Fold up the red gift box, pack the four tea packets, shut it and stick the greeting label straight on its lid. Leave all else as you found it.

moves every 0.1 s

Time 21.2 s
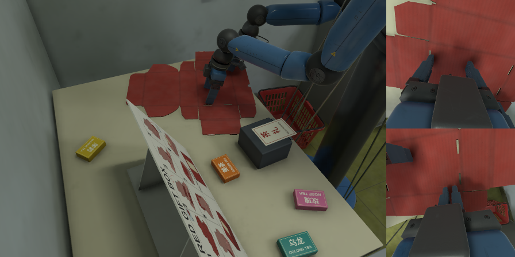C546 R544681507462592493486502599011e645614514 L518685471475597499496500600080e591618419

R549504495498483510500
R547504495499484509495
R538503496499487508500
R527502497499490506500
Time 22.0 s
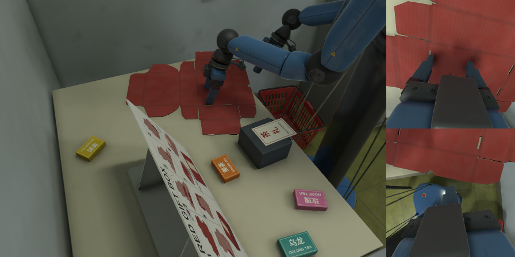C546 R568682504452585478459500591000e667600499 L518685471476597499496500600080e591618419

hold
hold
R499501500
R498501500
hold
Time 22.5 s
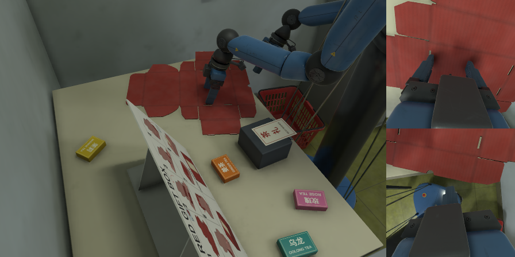C546 R568682504452585478459500591000e667600500 L518685471476597499496500600080e591618419

hold
hold
hold
R499501501e498497497 L502511499e501496499
Re496494498 Le500491500
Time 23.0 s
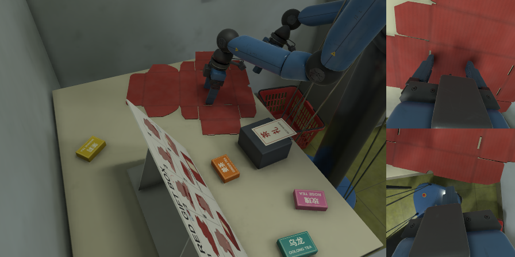C546 R568682504452585478459500591000e667600500 L518685471476597499496500600080e591618419

Re495491500 Le499487501
Re495489501 Le499484501
Re494487502 Le498482502
Re493487502 Le497481502
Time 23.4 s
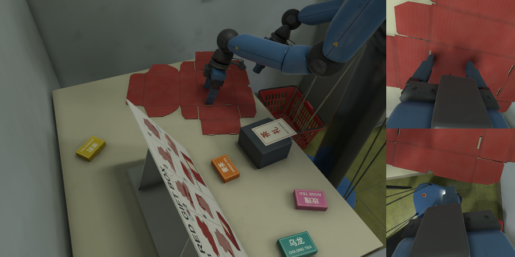C546 R568682504452585478459500591000e664595500 L518685471475597499496500600080e590611420

Re493487501 Le497481503
Re494489501 Le497483503
R499500500500500500500e496491501 L502510498e497487503
Re497494501 Le498491502
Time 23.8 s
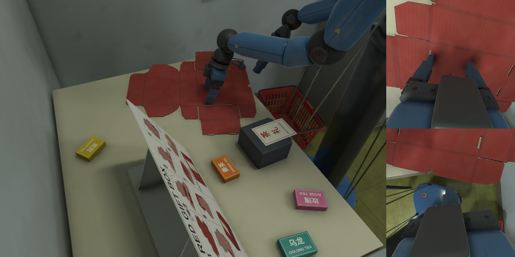C546 R568682504452585478459500591000e662590501 L518685471476597499496500600080e589603421

hold
hold
hold
hold
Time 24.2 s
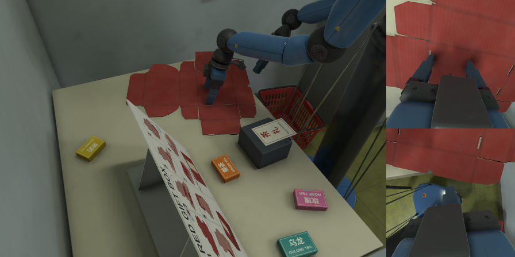C546 R568682504452585478459500591000e661590501 L518685471476597499496500600080e589603421

R498509501
R496520501
R492527501
R488528500
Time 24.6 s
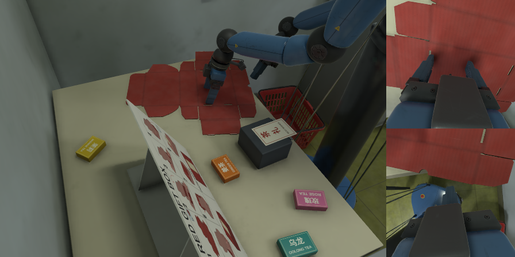C546 R566690504452585478459500591000e657593502 L518685471476597499496500600080e589603421

R486519500
R485506500
R490493500
R496485500
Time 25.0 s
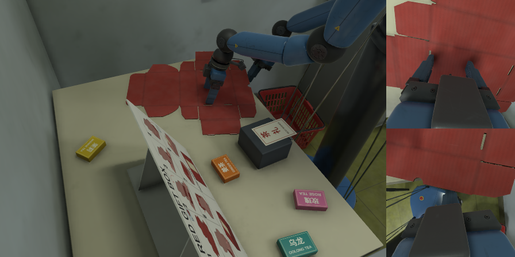C546 R561692504452585478459500591000e652596506 L518685471476597499496500600080e589602421

R499480500
R496475500
R491472500501500498500
R485472500502500496500
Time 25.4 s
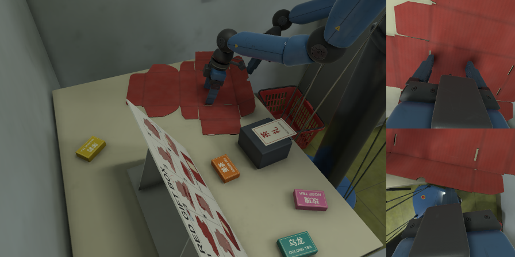C546 R559682504454586479459500591000e656594507 L518685471476597499495500600080e589603421

R479475499503501493500
R474479498504504491500
R469486497504508489500
R465492497504512488500
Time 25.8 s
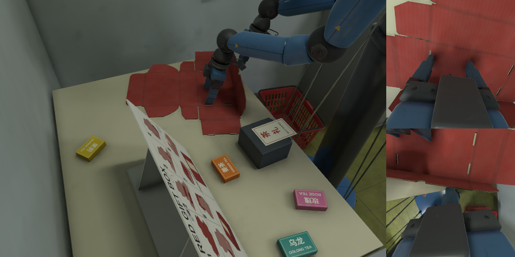C546 R549674503466593488467500594000e648598514 L518685471475597499495500600079e589602421

R464501497504514487500
R465509496503515487500
R470517496502515488500
R475522497501513490500
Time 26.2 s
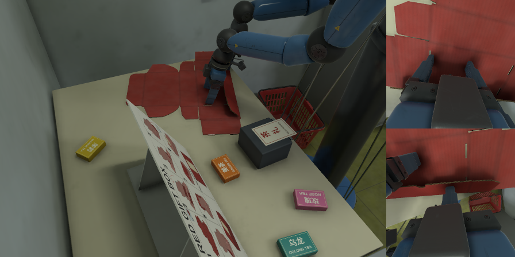C546 R536678502483599498489500599000e625605515 L518685471476597499495500600079e589602421

R483524498500509494500
R487526498500505498500
R497502501500500499500 L497502501500500499500
R497501501499499499500
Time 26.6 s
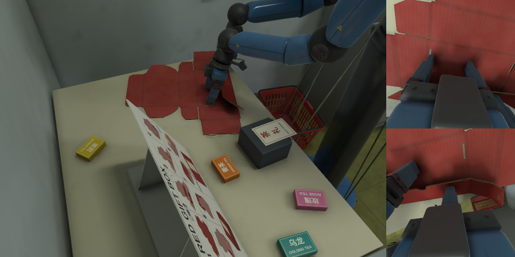C546 R534679502485599500495499600000e619605514 L519685470475597499495500600080e589602421

hold
hold
hold
hold
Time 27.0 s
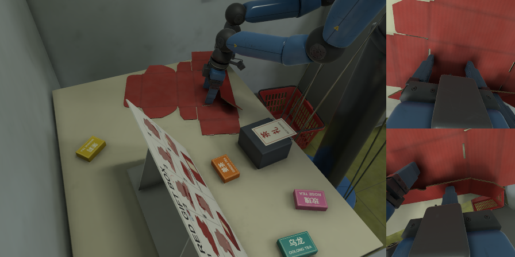C546 R533679502485599499495500600000e619605514 L518685471476597499495500600079e588602421

R500505500500500499500
R501506500
R502510502 L500504500
R503515503 L500506500
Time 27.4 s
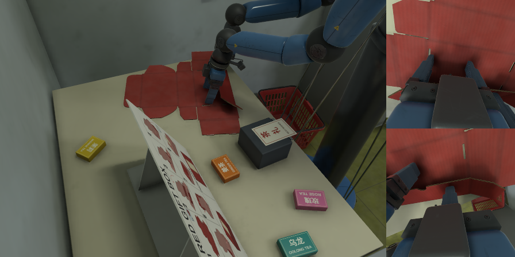C546 R532679502484599499495500600000e619605514 L518685471476597499495500600080e588602421

R502521503500500498500 L500507499
R502525503500501497500 L500509499
R503524503
hold
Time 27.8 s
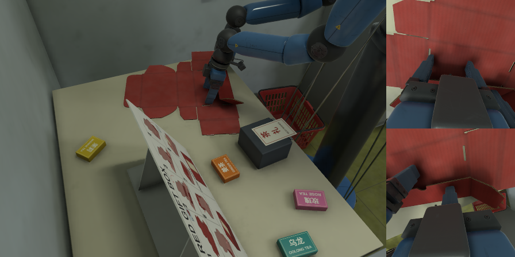C546 R531681502482598499496500600000e618605514 L518685471475597499495500600080e588602422

hold
hold
hold
R507513504
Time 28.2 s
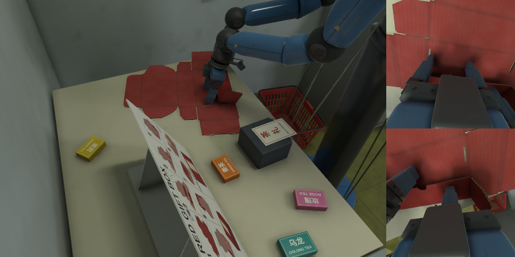C546 R531682502482598499496500600000e618605514 L518685471475597499495500600080e588602422

R510507504501498495500
R514500505501495497500
R519489505500491502500
R525481504499487508500
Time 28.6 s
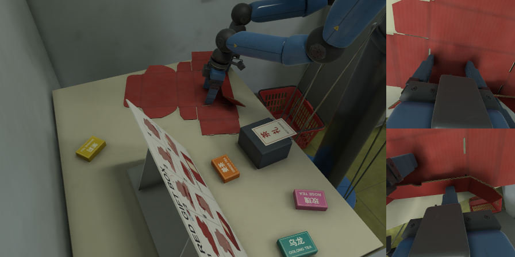C546 R537678503480598497486500599000e624605515 L518685471476597499495500600080e588602421

R530481503497485511500
R531484504496487512510 L500508500
R525486507497497510507 L500503500
R516488510497510507517 L501495499
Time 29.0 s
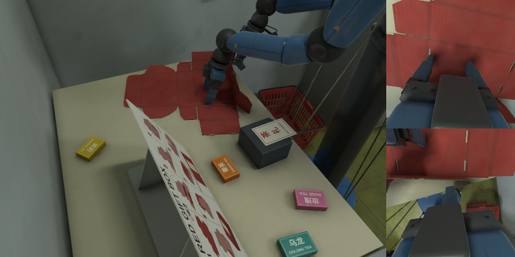C546 R549670506464593490476501597000e646599515 L518685471476597499495500600080e588602421

R506493513497526502500 L503482498
R501497516497539498527 L504471497500500501500
R499498518497545497500 L509467494500499501500
R498498519496548496537 L514466491500497500500
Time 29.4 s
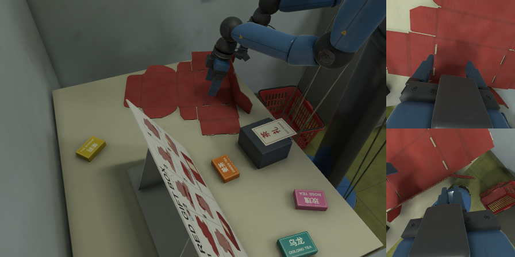C546 R550669513466594507534506594022e649598517 L521672469475597499494500600080e593604417

R498498519496550496500 L517471487500488500500
R498498519496552496523 L520481484500475500497
R499499518496554496500 L522491482501462500500
R499499518496554496512 L523498480501454499500
